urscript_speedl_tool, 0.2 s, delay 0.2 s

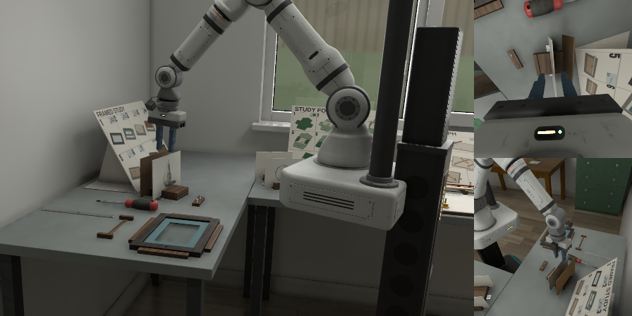R -216 283 1359, -6 100 6, -93 -8 36, 32. Base. Camera 450, 1 22 98, 100 -5 0

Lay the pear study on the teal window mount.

speedl(in_tool([0.003, 0.004, 0.075, 0.04, 0.00, 0.00]), a=5)
rq_move(180)
set_base([0.000, 0.000, 0.00])
